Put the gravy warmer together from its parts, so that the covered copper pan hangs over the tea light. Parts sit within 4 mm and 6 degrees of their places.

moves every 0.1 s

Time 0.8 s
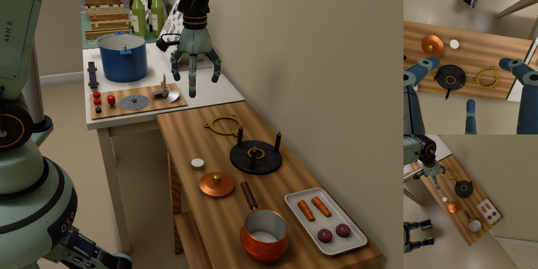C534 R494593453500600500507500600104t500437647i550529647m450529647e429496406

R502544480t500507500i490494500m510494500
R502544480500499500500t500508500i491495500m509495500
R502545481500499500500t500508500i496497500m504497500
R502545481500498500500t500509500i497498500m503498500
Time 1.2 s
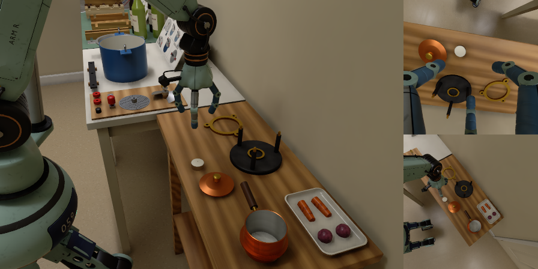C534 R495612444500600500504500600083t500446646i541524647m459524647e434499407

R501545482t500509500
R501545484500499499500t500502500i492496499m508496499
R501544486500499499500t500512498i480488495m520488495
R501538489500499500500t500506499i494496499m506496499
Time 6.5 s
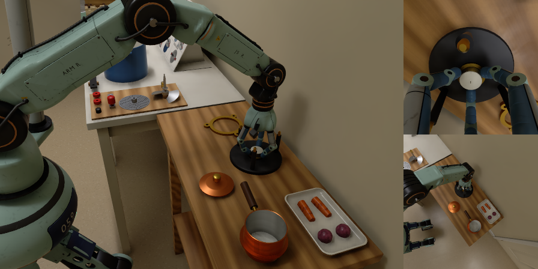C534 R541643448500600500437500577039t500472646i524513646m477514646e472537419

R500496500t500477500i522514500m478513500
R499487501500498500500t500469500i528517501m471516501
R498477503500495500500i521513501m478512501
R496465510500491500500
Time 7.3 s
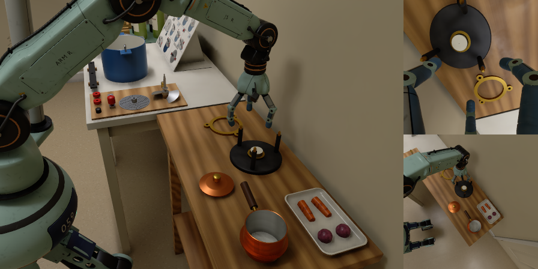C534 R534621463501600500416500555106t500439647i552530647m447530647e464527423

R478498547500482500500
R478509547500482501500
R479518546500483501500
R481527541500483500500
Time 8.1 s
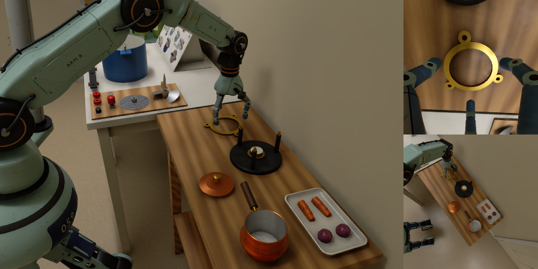C534 R520639492500600499401500512106t500439647i552530647m447530647e462537440

hold
hold
hold
R500508499
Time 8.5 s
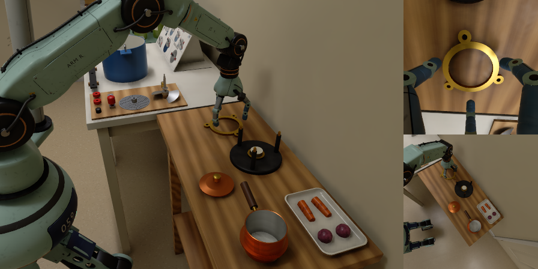C534 R520639492500600500401500512106t500439647i552530647m447530647e462538440

R500515499
R500516499
R501513500
R500509500
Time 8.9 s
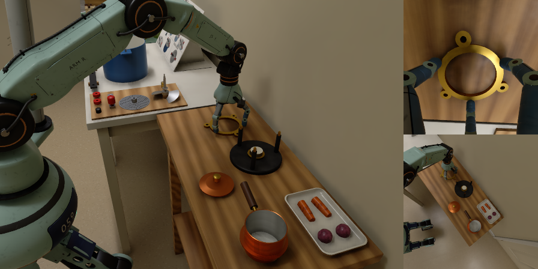C534 R520646492500600500401500512106t500439647i552530647m447530647e463541441

R500505500
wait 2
R500504500t500503500i501500500m505497500
Rm510494500
Rm511494500
Rt500501500m511494500
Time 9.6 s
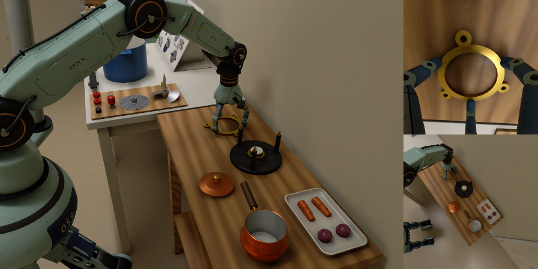C534 R520646492500600501401500512104t500439646i554531647m451529646e463541441

Ri498500500m502499501
Rt500508501i490495501m509494501
R500504499t500507501i491495501m508495501
Rt500507500
Rt500507500i491495500m510494500
Rt500507500i490495500m512493500
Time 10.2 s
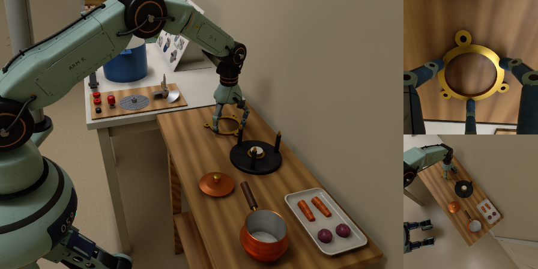C534 R520646492500600501401500512099t500444647i551529647m450528646e463541441

Rt500506500i490494500m513493500
Rt500506500i490494501m514492500
Rt500507500i490494500m515492499
Rt500508500i488494500m517491499
Rt500509500i487493500m518490499
Rt500510500i486492500m519489499
Rt500511499i484491499m520489498
Rt500512499i483491499m522488498
Rt500513499i482490499m523487498
R500504499i481489498m524486497
R500496499t500515499i479488498m525486497
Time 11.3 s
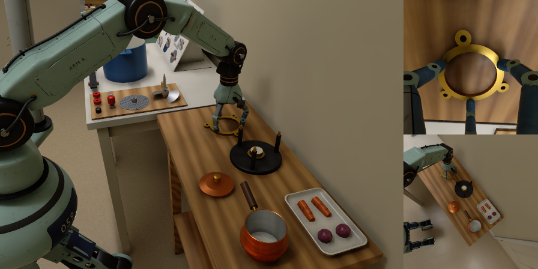C534 R520646492500600500401500512095t500446647i549528647m451528646e463541441

R501485499t500516498i478488498m527485496
R502469498500506499500t500517498i476487497m527484496
R502458495500513500500t500518498i475487497m528484495
R504454489500517500500t500519497i474486496m529483494
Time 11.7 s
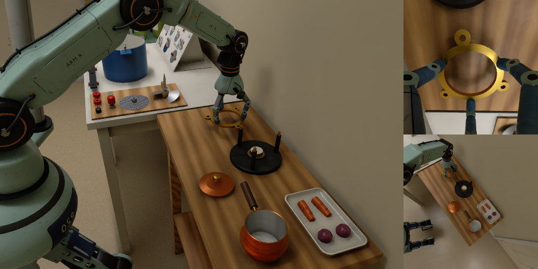C534 R521635491500600500402500522095t500445647i549527647m452528647e461535439

R508457483500518500500t500520497i472486496m530482494
R512464475500517500500t500521497i471485495m531481493
R515471468500517500500t500522497i470484495m533481493
R517480462500518500500t500523497i469484494m534480492
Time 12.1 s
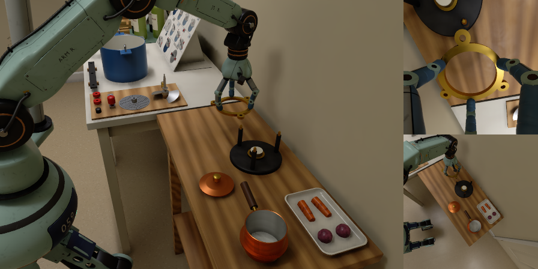C534 R526619480500600500412500547095t500445647i549527647m452528647e460527431

R519488459500518500500t500524497i467483494m535480492
R520495457500517500500t500525496i466482493m536479491
R519501458499517500500t500526496i465482492m537478490
R518505460499517500500t500527496i464481492m538477490
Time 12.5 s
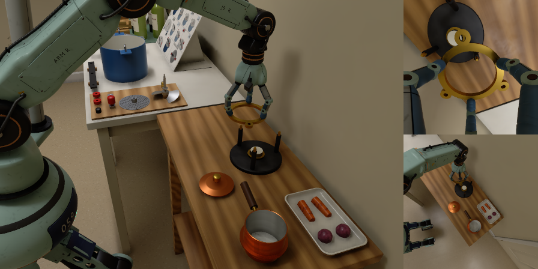C534 R534616462500600500427500569095t500446647i549527647m452528647e462525422

R517508463500516500500t500528495i463480491m539477489
R514510470500512500500t500529495i462480490m540476488
R509509480500509500500t500530494i460479489m541476487
R505505491t500531494m542475487
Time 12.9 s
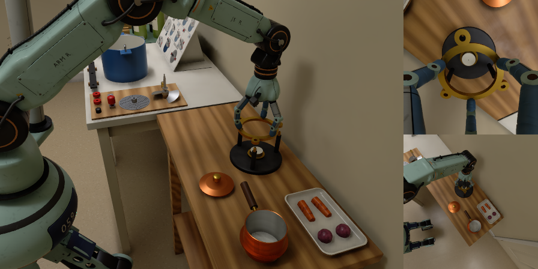C534 R540620449500600500442499581095t500446647i549527647m452529647e466527417

R501501497t500532494i458478488m543474486
Rt500533493i457477487m544474485
Rt500534493i456477487m545473484
R500500500
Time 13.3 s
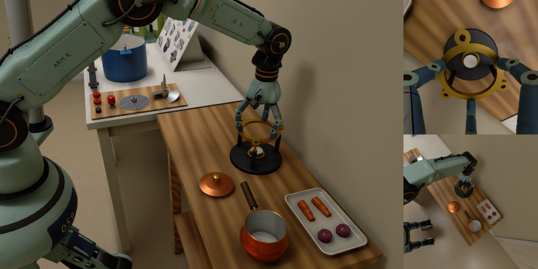C534 R541621448500600500443500582095t500446647i549527647m452529647e466527417

R500503500500501500500
R500506500500502500500
R500508500
R500508500
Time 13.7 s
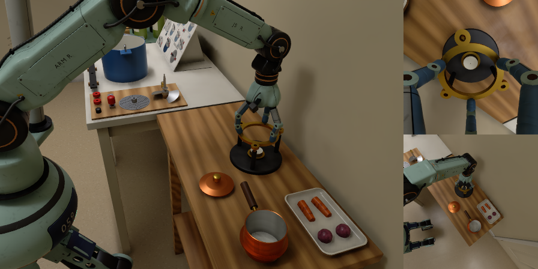C534 R541624448500600500444500583095t500446647i549527647m452529647e467528417

R500508500
R500508500
hold
hold
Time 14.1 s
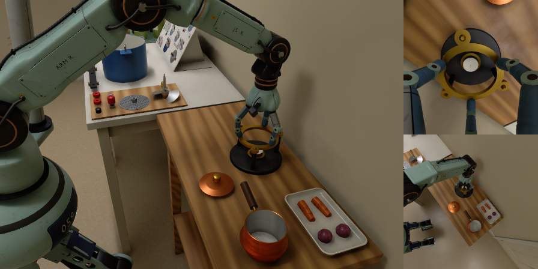C534 R541627448500600500444499583095t500446647i550527647m452529647e467529417

hold
R500500500t500530494i460479489m541475487
Rt500513500i478489498m522486498
Rt500493501i501502501m498500501
R500499500t500486500i509507500m489505500
R500498500t500484499i511509499m487507499
R500497499i511508498
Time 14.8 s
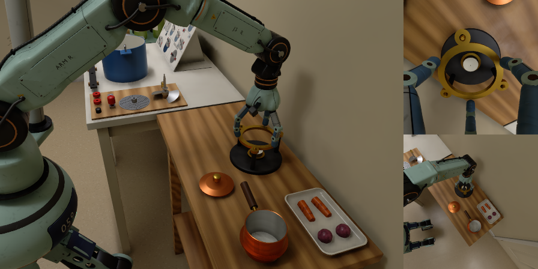C534 R541626448500600500444500583114t500434647i556532648m444532647e467529417

R499492491500501500500t500498499i504503499m496502499
R498487481500502500500m500501500
R496485466500503500500t500502500i499499500m501500500
R495487454500504500500
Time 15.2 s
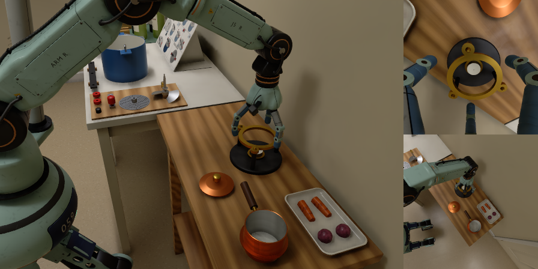C534 R540622440500600500446500584122t500432646i560535646m440535646e465524413

R494490447500505500500
R494493446499505500500
R494496444499506500500
R495498444500506500500
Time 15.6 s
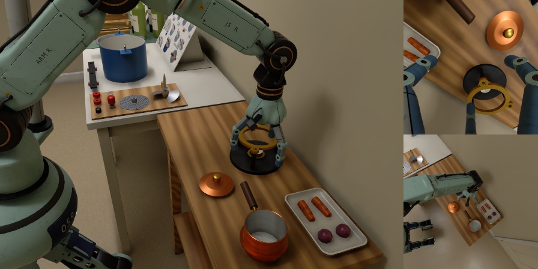C534 R538618416501600500453500589121t500432646i559534646m441534646e461517402

R494500445500505501500
R494501445499505501500
R494502445499506500500
R494504445499506500500
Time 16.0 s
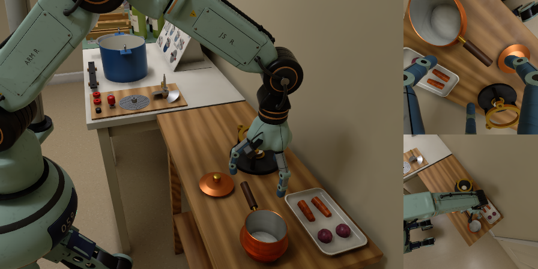C534 R536619392500600501461500592121t500432646i559534646m441534646e459515392

R495506446499505500500
R495508449500505500500
R496511460500504500500
R497512472499503500500
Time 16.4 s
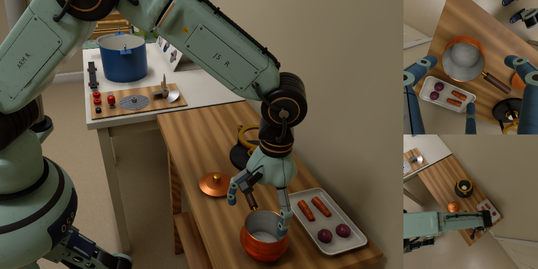C534 R534622370500600501468499595121t500432646i559534646m441534646e459516383

R498508486
hold
hold
hold
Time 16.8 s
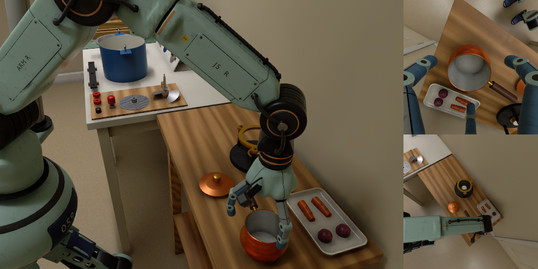C534 R533624367500600500469500595121t500432646i559534646m441534646e460517382

R503512501t500505500i494497500m506497500
R506524502t500511500i489494500m511494500
R505527502i489494500m511494500
R501523501t500508500i489494500m511493500
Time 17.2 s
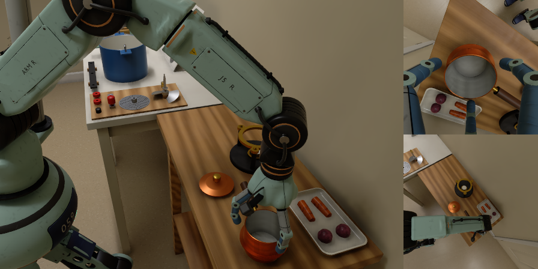C534 R535632367500600500469500595101t500441646i550529646m450529646e464522382

R499514500t500505500i489494500m511493500
Rt500504500i495497500m504497500
Rt500506500i500499500m500500501
Rt500508500m500501500
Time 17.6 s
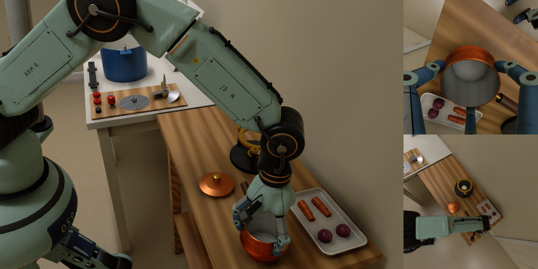C534 R535636367500600500469500595088t500447646i544526646m455525647e465523381

Rt500499500i495497500m505497500
R500501500t500506500i484491498m516490498
R500499501500501500500t500515498i474485494m526485494
R501491504500503500500t500519498i472485493m528485493
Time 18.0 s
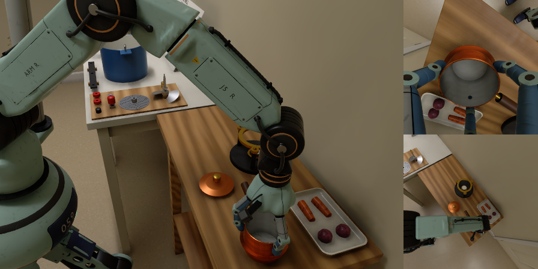C534 R535635368500600500470500595084t500447646i543524646m457523647e465523381

R501483509500508500500
R501478516500518500500
R502478521500527500500
R502480524500531500500
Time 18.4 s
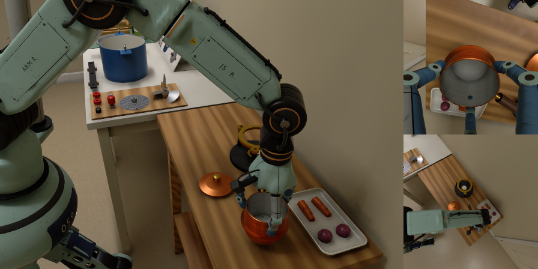C534 R535627375500600499501501600084t500448647i542524646m457523647e462519385

R502482526501532500500
R502484527501532500500
R503485528500532500500
R503486528500532500500
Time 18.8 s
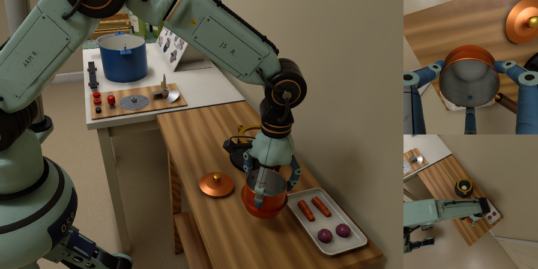C534 R536620387500600499547501588084t500448647i542524646m457523647e460516390

R503487527500531500500
R502488528501531499500
R502489528501532499500
R502489528500532500500
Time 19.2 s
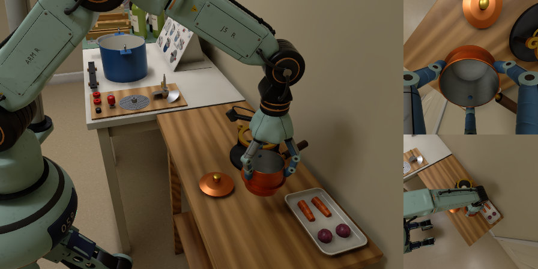C534 R537616399500600500583500556084t500448647i542524646m457523647e459515395

R503489529500532500500
R503490529501531500500
R502490529501531499500
R502491529500532499500
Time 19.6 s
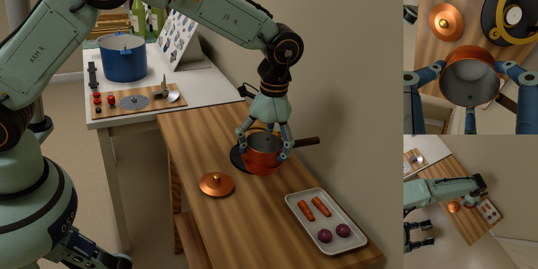C534 R538611412500600500599500511084t500448647i542524646m458523647e459515399

R502491529500532500500
R503492529500532500500
R503492530500532499500
R502493530500532499500
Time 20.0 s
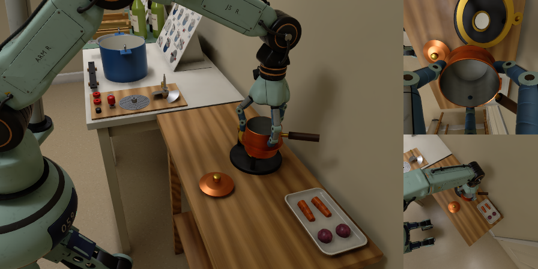C534 R539608425500600499593500463084t500448647i542524646m458523647e459517405

R502494530501532499500
R503495529501531499500
R503496530500532500500
R502498530500532500500
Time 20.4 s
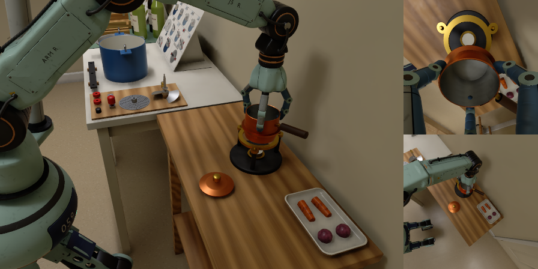C534 R540607438500600500565500424084t500448647i542524646m458523647e461519410

R502500530500531499500
R502506524500529499500
R502510518500525500500
R501507510500514500500
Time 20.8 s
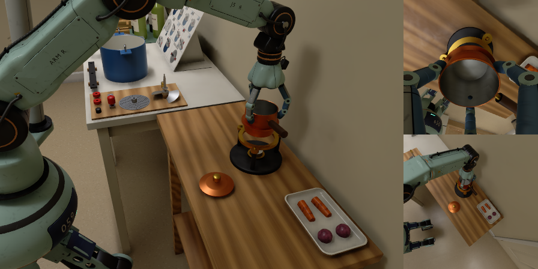C534 R541610448499600500531500405084t500448647i542524646m458523647e463524416

R500502503
hold
hold
R500505499
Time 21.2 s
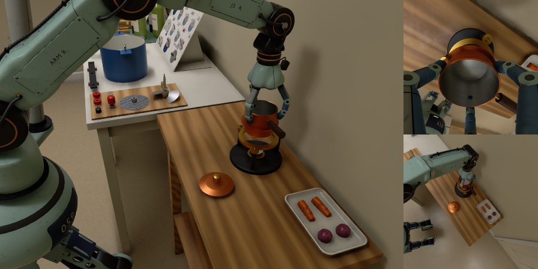C534 R541610448500600500530500404084t500448647i542524646m458523647e464524416

R501512499
R500515499
R500515499
R500514499
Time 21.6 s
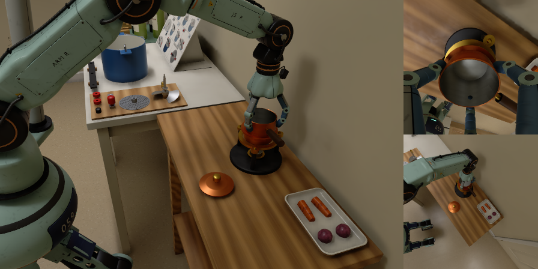C534 R541617448500600500530500405084t500448647i542524646m458523647e465526416

R500514500
R500512500m527488493
R500509500
R500504500
